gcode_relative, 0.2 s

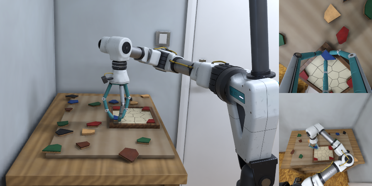R 483 -289 52, 0 0 -100, 24 -97 0, 32, tips 0 -21 200, 20 12 200, -20 12 200. Base. Camera 546 936 476, -12 -96 -25, -99 11 4

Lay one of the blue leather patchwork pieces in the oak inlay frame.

G91 G1 X-0.2 Y-0.4 Z-4.0 A0.0 B0.0 C0.0 S17.7
